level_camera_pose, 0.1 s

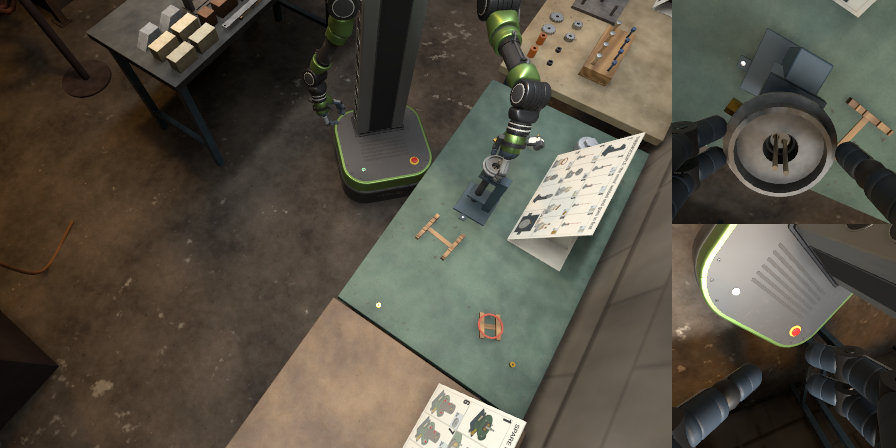R -17 1397 1114, 52 84 14, 42 -40 81, 29, tips 0 -24 145, 12 23 147, -12 23 146. L 468 1049 648, -2 100 -2, -21 -2 -98, 73, tips 0 44 145, 12 -46 146, -12 -47 146. Base. Camera 2042, -2 92 40, 100 2 0
R496849528552584514542460581029t500500500i500500500m500500500 L617762412498600498479498402073t500500500i500500500m500500500 B500500500

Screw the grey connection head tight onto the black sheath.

L617763412499600499485499401058t500494500i500505500m500506500
